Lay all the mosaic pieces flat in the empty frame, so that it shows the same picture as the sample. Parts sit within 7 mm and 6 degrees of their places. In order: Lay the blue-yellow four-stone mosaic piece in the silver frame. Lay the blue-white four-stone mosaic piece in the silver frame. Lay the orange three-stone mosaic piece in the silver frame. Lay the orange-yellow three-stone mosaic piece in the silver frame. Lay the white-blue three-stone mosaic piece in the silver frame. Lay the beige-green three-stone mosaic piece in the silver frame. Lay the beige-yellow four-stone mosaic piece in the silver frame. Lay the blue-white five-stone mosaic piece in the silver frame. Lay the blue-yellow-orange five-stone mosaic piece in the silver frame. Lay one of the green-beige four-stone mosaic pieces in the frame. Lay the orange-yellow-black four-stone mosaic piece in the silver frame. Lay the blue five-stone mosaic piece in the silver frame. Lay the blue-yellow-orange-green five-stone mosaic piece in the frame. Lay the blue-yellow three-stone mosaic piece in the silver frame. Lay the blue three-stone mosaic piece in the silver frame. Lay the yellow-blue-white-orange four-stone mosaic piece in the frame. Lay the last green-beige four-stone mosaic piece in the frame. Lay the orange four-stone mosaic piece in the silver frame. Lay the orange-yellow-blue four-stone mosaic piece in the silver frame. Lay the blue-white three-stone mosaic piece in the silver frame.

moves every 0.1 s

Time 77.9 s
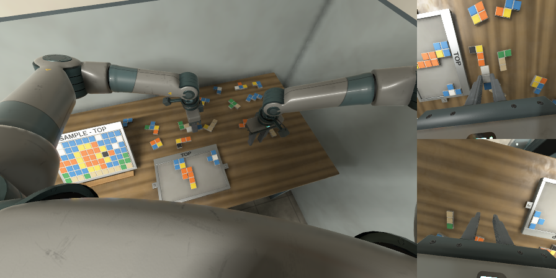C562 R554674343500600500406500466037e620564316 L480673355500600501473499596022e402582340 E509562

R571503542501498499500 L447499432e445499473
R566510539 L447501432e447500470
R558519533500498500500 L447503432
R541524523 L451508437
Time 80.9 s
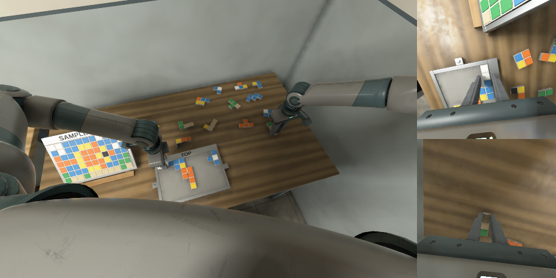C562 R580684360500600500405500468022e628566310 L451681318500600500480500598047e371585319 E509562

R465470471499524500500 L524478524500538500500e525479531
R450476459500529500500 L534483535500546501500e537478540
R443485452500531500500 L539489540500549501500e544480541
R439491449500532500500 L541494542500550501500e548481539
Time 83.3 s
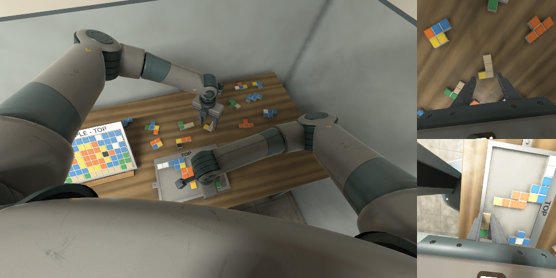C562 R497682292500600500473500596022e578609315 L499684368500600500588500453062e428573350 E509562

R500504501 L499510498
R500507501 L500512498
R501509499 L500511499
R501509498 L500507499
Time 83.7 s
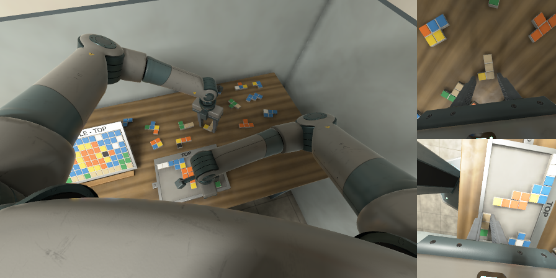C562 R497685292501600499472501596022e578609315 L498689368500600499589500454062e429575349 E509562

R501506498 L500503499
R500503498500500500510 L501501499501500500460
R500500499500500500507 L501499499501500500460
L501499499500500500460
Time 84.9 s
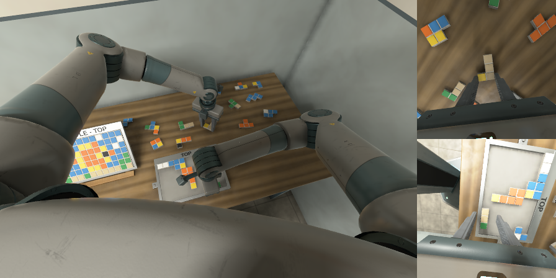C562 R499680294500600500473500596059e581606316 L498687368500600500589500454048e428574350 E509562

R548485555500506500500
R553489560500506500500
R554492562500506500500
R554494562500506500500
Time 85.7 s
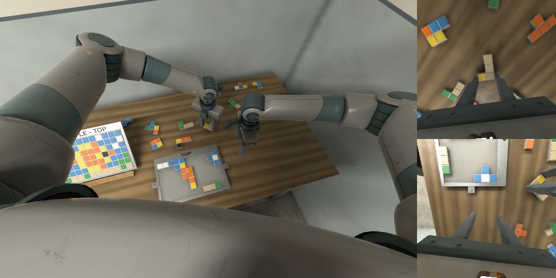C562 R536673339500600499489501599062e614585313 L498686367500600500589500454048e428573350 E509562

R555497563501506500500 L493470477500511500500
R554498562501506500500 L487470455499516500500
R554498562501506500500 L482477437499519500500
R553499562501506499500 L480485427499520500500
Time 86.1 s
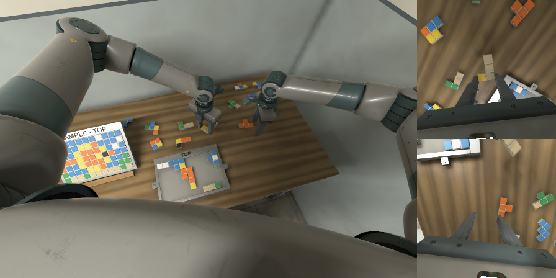C562 R556673362500600499496501600062e620580311 L495676355500600501579500439048e421566350 E509562

R554502562501506499500 L479492422499520500500
R552506561501506499500e483499512 L478496420499521500500e489503497
R547516554501506500500e476506514 L478499420499521500500e495508497
R538524544501506499500 L478500421499521500500
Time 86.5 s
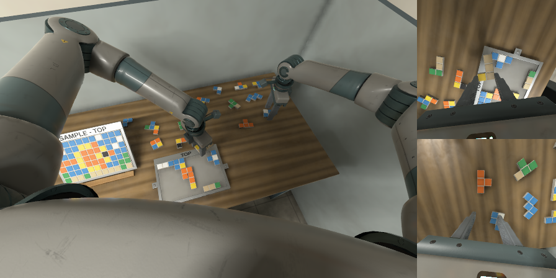C562 R575675384500600499504501600062e616579315 L487674328500600501561500421048e416566349 E509562

R523528527 L478501420499520500500
R510525512501503499500 L479503422500520500500e502534492
R502516503 L481509428500519501500e503545488
L484514439500518500500e498551482
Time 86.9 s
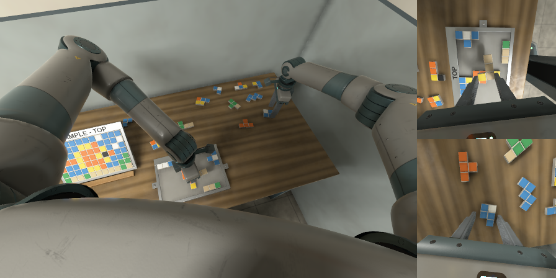C562 R581684391500600499508501600062e609584317 L480676300500600500540500408048e417578346 E509562

L489518459499514500500e492545480
L493518477499509500500
L497512491
hold
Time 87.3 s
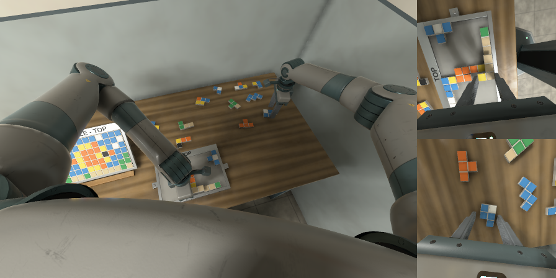C562 R581684391500600499508501600062e608584317 L477682290500600500528500404048e415590341 E509562

L500501498
hold
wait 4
R499498499 L500500500
hold
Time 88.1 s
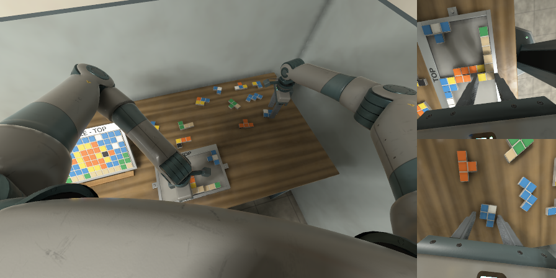C562 R581685391500600499508501600062e608584317 L477683289500600499527499404048e415591341 E509562

hold
L499499499
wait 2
R499502500 L498500499
R499505501 L497501498
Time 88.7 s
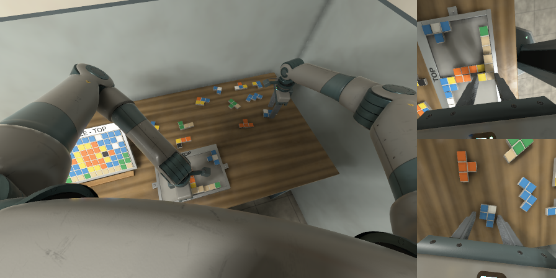C562 R581685391500600499508501600062e608584317 L477683289500600499527499404048e414591341 E509562

R499509500
R499511500 L499501498
R500510499 L500503499e496505496
R500507499 L500507499e493509493
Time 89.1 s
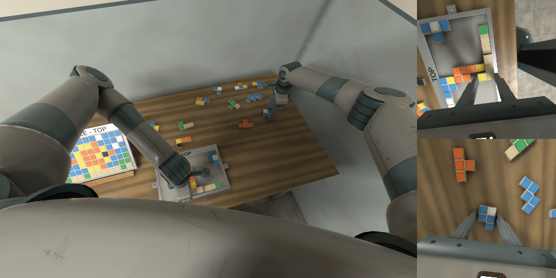C562 R580689392500600499508501600062e605587317 L476684289500600499527499404048e414591340 E509562

L500509499e491512491
L500509499e492511491
L500506499e494508494
R500499499501499500460 L500503499501500500510
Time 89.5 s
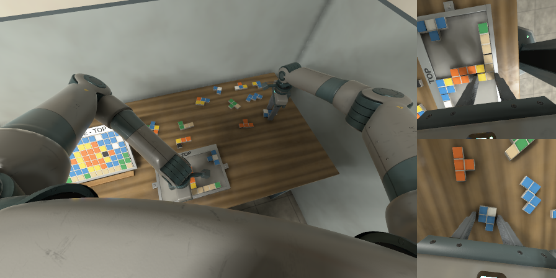C562 R580689392500600499508501600062e605587318 L476687289500600499527499404050e411596337 E509562

R500499499501499500460 L501500499501500500507
R500499499500500500460
R500499499500500500490
R500498499500500500490
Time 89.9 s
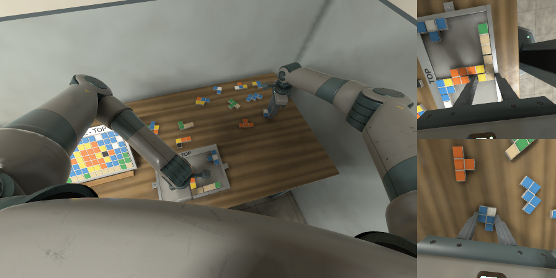C562 R580689392500600500508500600048e605587317 L477687289500600500527500404055e411596337 E509562

R500493498500500500490 L499494499
R500489498 L499488500500499500500
R500489499 L500481502500494500500
L501477509500486500508
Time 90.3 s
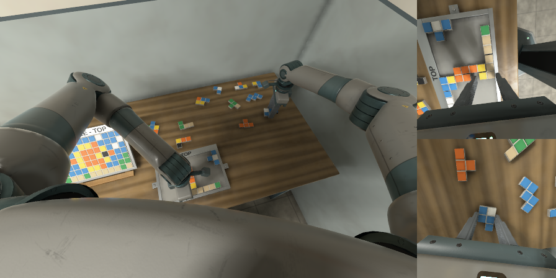C562 R581687392500600500508500600048e607586317 L477682290500600500531500405055e411595338 E509562

L503476528500475500500
R499498499 L505478550500465500500
L507484568500459500500
R499497499 L508489575500456500500
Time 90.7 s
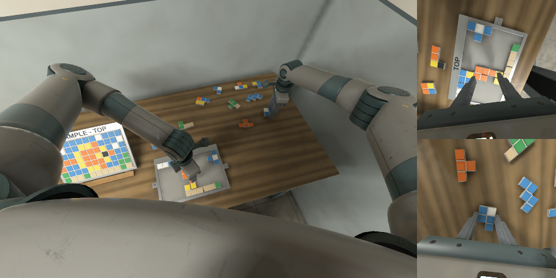C562 R580687392500600500508500600048e607586317 L479675308500600500568500426063e404588339 E509562

R499488498500499500500 L509493578500455500500
R496477495500498500500 L509494578500455500500
R480470484500496500500e514482499 L509495579501455499500
R462470471500495500500 L509496579501454499500
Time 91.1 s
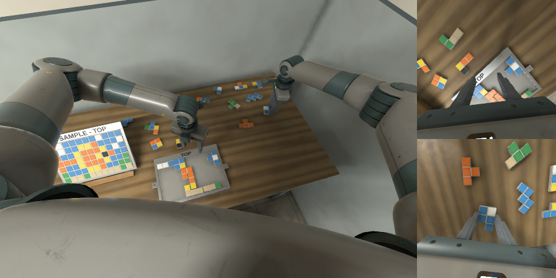C562 R576679389500600500505500600048e610582316 L482674336500600499597500474063e400583339 E509562

R446476459500494500500 L508497578501454500500
R439483453499494500500 L508497578501455500500
R435490450499493501500 L509498579501455500500
R434493450499493501500 L509499579501455500500
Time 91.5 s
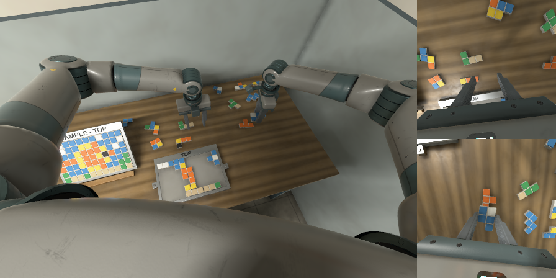C562 R556674373501600501497499600048e614580316 L485673365500600499595500531063e405583341 E509562

R434495450499493501500e482505509 L509500579501455500500
R434496451499493500500 L509501578502455500500
R437497452499494500500 L509502575502457501500
R440497454499494500500 L508504571502459501500
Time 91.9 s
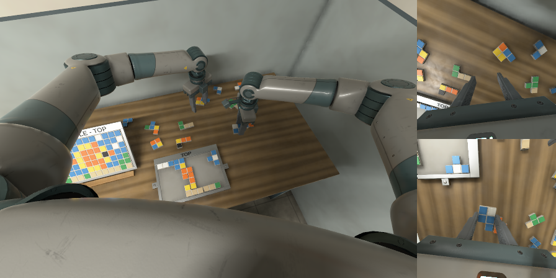C562 R533673356501600500489500599048e607582319 L488674393500600498565501576063e419584345 E509562

R443498457500494501500 L507510561501463501500
R446498459500494501500 L506517550502466500500
R446499459500495500500 L505523537502471500500
R443501456499494500500e456512511 L503524523502477501500
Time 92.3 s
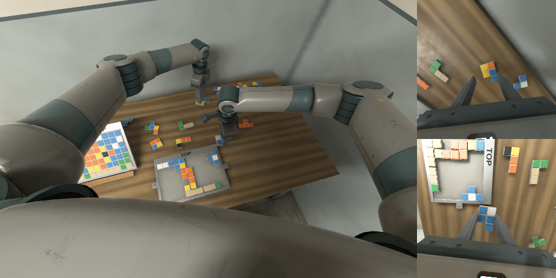C562 R515673343500600500483500598048e595586322 L490679409501600498532501595063e438586346 E509562

R440505455499494500500 L501521510502485501500
R444513458500494500500 L500513502502492501500
R455520465500495500500
R472523478500496501500
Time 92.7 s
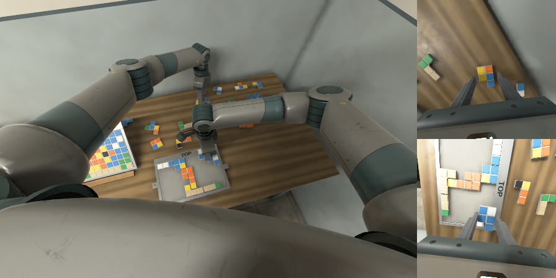C562 R495678327501600500475500597048e579593324 L490685412500600500518500598063e445589345 E509562

R488519489500497501500
R497512496 L501499498
hold
hold
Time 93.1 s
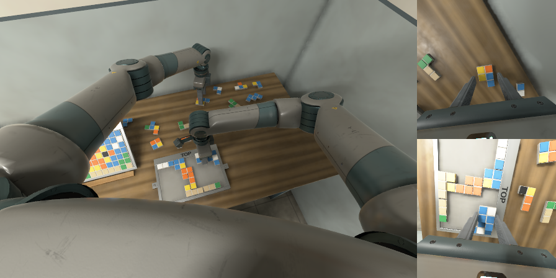C562 R492682326500600500473500596048e575596323 L490685412500600500519500598063e445589345 E509562

hold
hold
hold
R501499499
R502499499 L501498498
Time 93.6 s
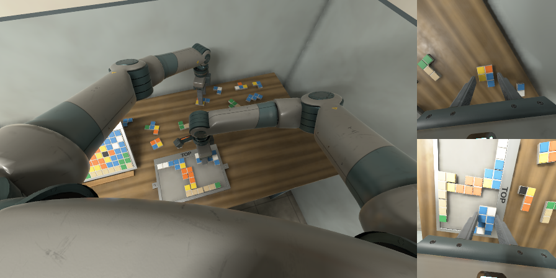C562 R493682326500600500473500596048e575596323 L490685412500600500519500598063e445589345 E509562

hold
hold
L500498498
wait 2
R500500500 L499501497
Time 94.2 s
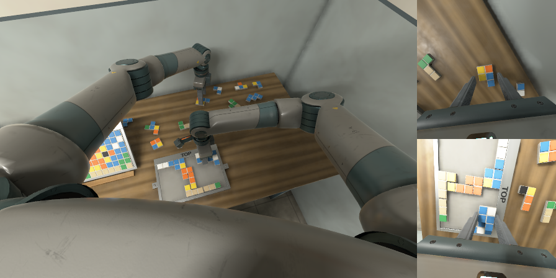C562 R493682326500600500473500596048e576596323 L490685412500600500519500598063e445589345 E509562

R500501500 L499504496500499500500
R499504500 L499509496
R500507499 L499510497
R500509499 L500509498
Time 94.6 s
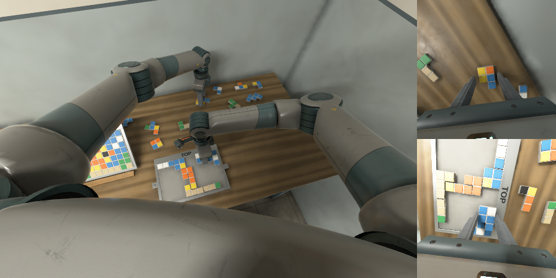C562 R493684326500600500473500596048e575597322 L490688412500600500518500598063e446590344 E509562

R501508499 L500507498
R501505499
R501502499500500500510 L500501498500500500460
R501500499500500500507 L500499498500500500460
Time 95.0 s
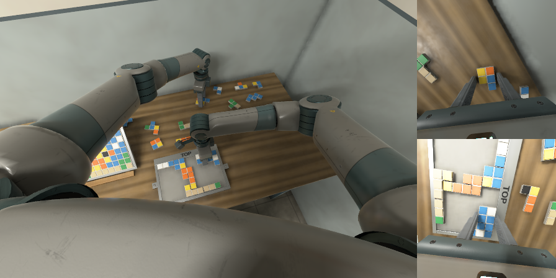C562 R493686326500600500473500596048e575598322 L490690412500600500518500598048e447591344 E509562

L500498498500500500460
R500499499 L500498498500500500490
L500498498500500500490
L500498498500500500490
R500498499 L500497498
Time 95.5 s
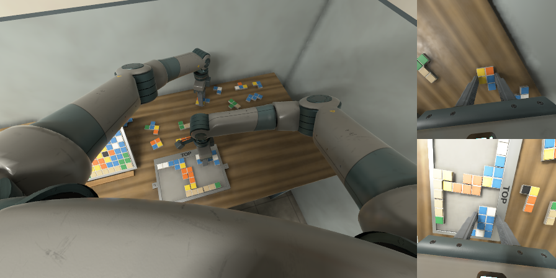C562 R493686326500600500473500596055e575598322 L490690412500600500518500598048e448591344 E509562

R500494499 L500493498
R501488499 L500487498501499500500
R502481499 L499479497501495500500
R504476499501500500505 L499473493500489500500
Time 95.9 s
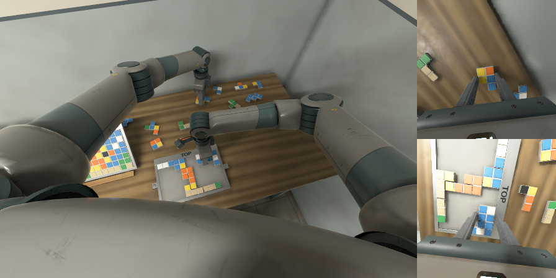C562 R493683326500600500473500596055e576597322 L490686411500600500516500599048e444590345 E509562

R511471497 L495472482500483500500
R520468496 L493473468500479500500
R528466495 L489477456499475500500
R538465493 L486482444499471499500
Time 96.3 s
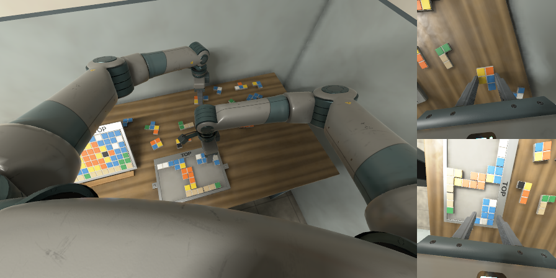C562 R499672325500600501473499596060e583591324 L488677403499600501492499600048e428587345 E509562

R547463492e547471498 L483488433499467499500
R554462491 L481492425499464499500
R556461490 L481493422499462500500
R554463490 L480495421498461500500
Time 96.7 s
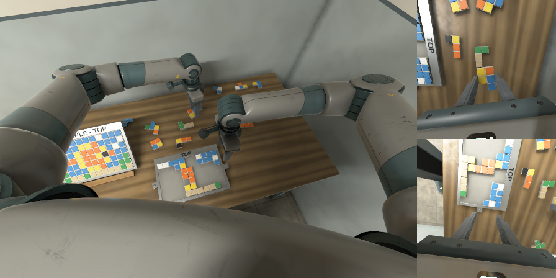C562 R517659323500600501473499596060e601581322 L481674378500600501451499587048e407589339 E509562

R549467491 L481496420498461500500
R538475493 L480498421499461500500
R526483496 L480498421499461500500e466517472
R514491497499500499500 L480499421499461500500e469518471
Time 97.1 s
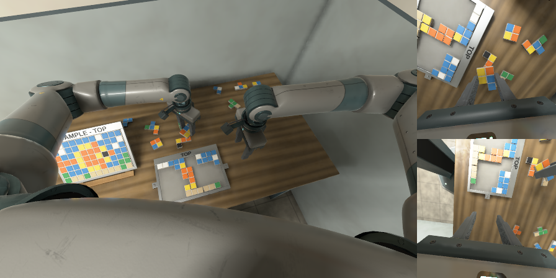C562 R531649321499600501473499596060e615573317 L474673351500600501416499555048e392595329 E509562

L480500421499461500500e472520469
R501499499 L480502421499461500500e475523466
L480505422499462500500e477525463
L483512430499464500500e481526463
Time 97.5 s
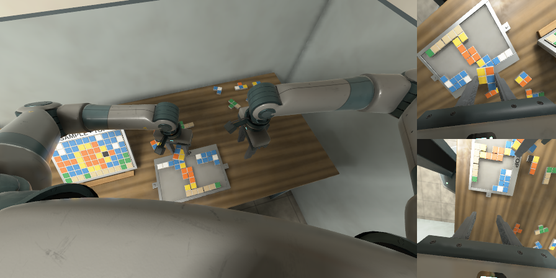C562 R533649321500600500473500596060e617572317 L467673323500600501401500510048e383603317 E509562

L486519442499467500500
L491523462499474500500
L496521480499483500500
L499514493499491500500
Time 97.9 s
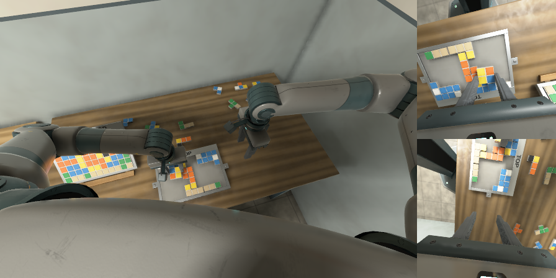C561 R533649321500600500473500596060e617572317 L464681308500600500403500476048e379611306 E509562

hold
hold
hold
L500500497501499500500
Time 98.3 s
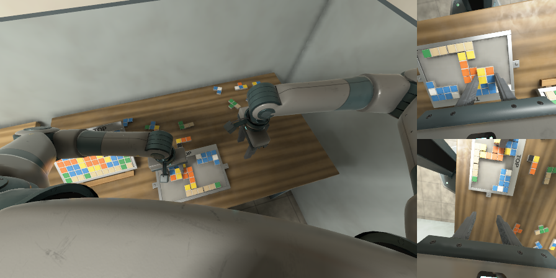C561 R533649321500600500473500596060e617572317 L463682308500600499404500473048e379612305 E509562

L500501496
L500503496
L500505498
L501506499
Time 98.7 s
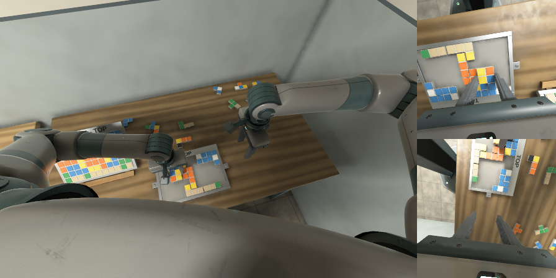C561 R533649321500600500473500596060e617572317 L463684307500600500404500472048e379613304 E509562

L501506500
L501504500
L501502500500500500510
L501500500500500500507
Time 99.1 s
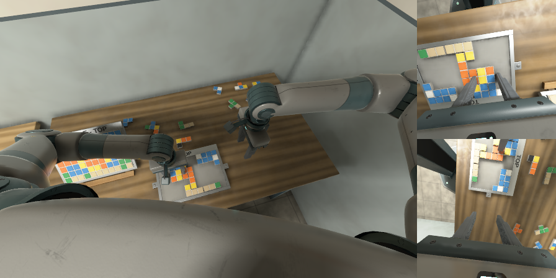C561 R533649321500600500473500596060e617572317 L464686307500600500404500473058e379613304 E509562

hold
L500494499
L500488499
L500483499
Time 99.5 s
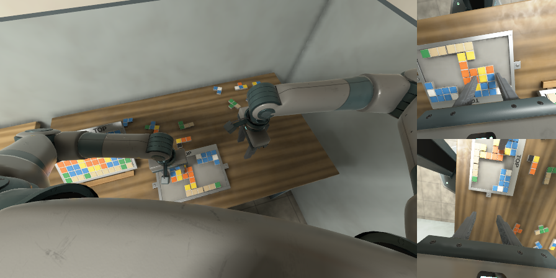C561 R533649321500600500473500596060e617572317 L464683307500600500404500472055e379613304 E509562

L500479499500500500505
L500471499
L500464499e501488514
L500467499
